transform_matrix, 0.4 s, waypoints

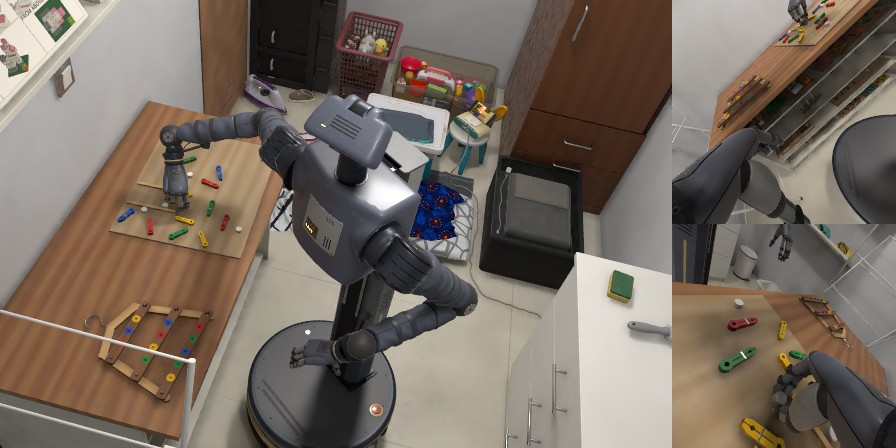R 187 -576 29, 0 0 -100, 45 90 0, 12, tips 15 31 124, 24 57 126, 7 60 125, -10 40 62, -21 39 56. L 199 137 35, 0 0 -100, -50 86 0, 96, tips 15 12 123, 21 -106 124, 4 -106 125, -13 -107 122, -28 -104 102. Base. Camera 870 747 1622, -49 -46 -74, -77 63 11
right matrix: -0.895 0.445 0.005 0.187 0.445 0.895 0.000 -0.576 -0.005 0.002 -1.000 0.029; gripper: 0.012; thumb: 0.015 0.031 0.124; index: 0.024 0.057 0.126; middle: 0.007 0.060 0.125; ring: -0.010 0.040 0.062; little: -0.021 0.039 0.056
left matrix: -0.865 -0.502 -0.002 0.199 -0.502 0.865 -0.001 0.137 0.002 0.001 -1.000 0.035; gripper: 0.096; thumb: 0.015 0.012 0.123; index: 0.021 -0.106 0.124; middle: 0.004 -0.106 0.125; ring: -0.013 -0.107 0.122; little: -0.028 -0.104 0.102
base: 0.000 0.000 0.000

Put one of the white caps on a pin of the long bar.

right matrix: -0.890 0.456 0.006 0.206 0.456 0.890 -0.002 -0.530 -0.006 0.001 -1.000 0.072; gripper: 0.000; thumb: 0.016 0.045 0.120; index: 0.022 0.049 0.123; middle: 0.006 0.053 0.123; ring: -0.010 0.041 0.057; little: -0.021 0.040 0.053
left matrix: -0.865 -0.502 -0.002 0.199 -0.502 0.865 -0.001 0.137 0.002 0.000 -1.000 0.035
